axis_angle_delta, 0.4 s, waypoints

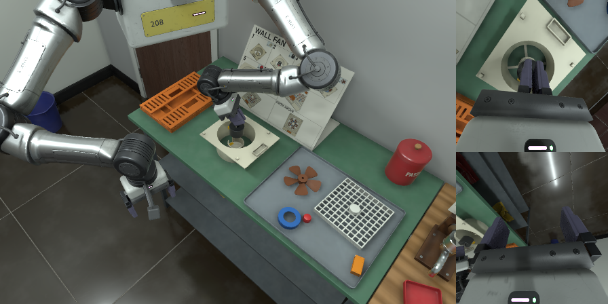R 463 -231 228, 2 2 -100, 15 -99 -2, 94. L 230 125 150, 32 42 -85, 79 -61 0, 6. Base. Camera 945 -237 958, -58 26 -77, 41 91 0

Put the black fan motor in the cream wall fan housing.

right position: 0.0 0.0 0.0
left position: -0.2 0.0 -4.9; rotation: -0.01 -0.28 -0.96 0.7; gripper: 0.4
base: 0.0 0.0 0.0
